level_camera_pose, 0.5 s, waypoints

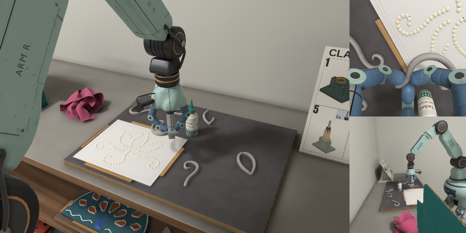R -30 483 664, 1 100 -3, -10 3 99, 9, tips 0 -13 132, 11 6 132, -10 6 132. Base. Camera 575, -2 54 84, 100 4 0
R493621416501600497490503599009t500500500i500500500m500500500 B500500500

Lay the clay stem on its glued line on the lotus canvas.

R474625416502600497431504573000t500502499i498496498m502499499
